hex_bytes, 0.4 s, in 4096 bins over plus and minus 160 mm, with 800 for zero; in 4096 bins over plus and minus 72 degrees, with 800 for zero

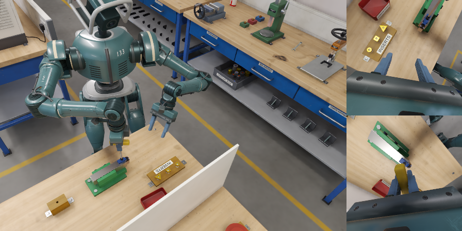R -164 864 648, 0 100 0, -4 0 100, 16. L -16 896 762, -29 85 -44, -84 -1 54, 60. Base. Camera 1042, 5 72 70, 100 -7 0

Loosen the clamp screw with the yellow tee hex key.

80080D8017FB7FCD29FFF80080080080080080074F800800800
